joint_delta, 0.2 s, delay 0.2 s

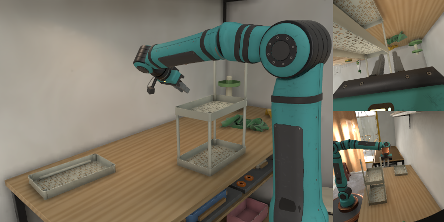R joints 17 -1 100 -52 85 98, 564 -338 290, -25 -74 -62, 95 -31 -1, 24. Base. Camera -16 685 518, 53 -81 -26, -84 -54 -4

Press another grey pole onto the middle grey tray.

R454521461703516505500 B500500500
